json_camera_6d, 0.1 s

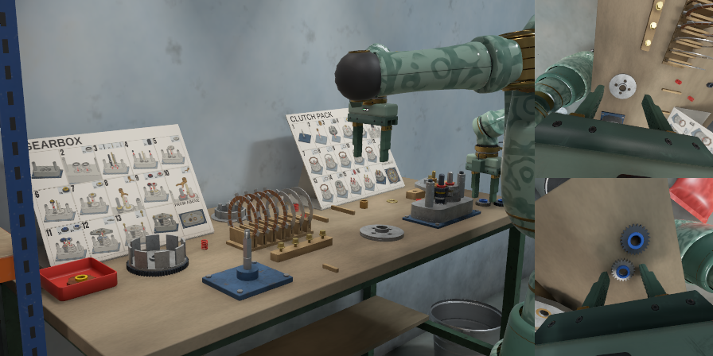R 645 53 1765, 1 98 21, 52 17 -84, 53. L 242 -56 1390, 0 98 22, -66 -17 73, 67. Base. Camera 466, 0 -98 -22
{"right": {"position": [0.645, 0.053, 1.765], "rotation": [0.856, -0.118, 0.503, 0.516, 0.174, -0.839], "gripper": 0.053}, "left": {"position": [0.242, -0.056, 1.390], "rotation": [-0.753, 0.142, -0.642, -0.658, -0.170, 0.734], "gripper": 0.067}, "base": [0.000, 0.000, 0.000]}

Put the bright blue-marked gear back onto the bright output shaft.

{"right": {"position": [0.645, 0.063, 1.767], "rotation": [0.857, -0.116, 0.503, 0.516, 0.177, -0.838], "gripper": 0.053}, "left": {"position": [0.242, -0.056, 1.390], "rotation": [-0.753, 0.143, -0.642, -0.658, -0.170, 0.734], "gripper": 0.067}, "base": [0.000, 0.000, 0.000]}
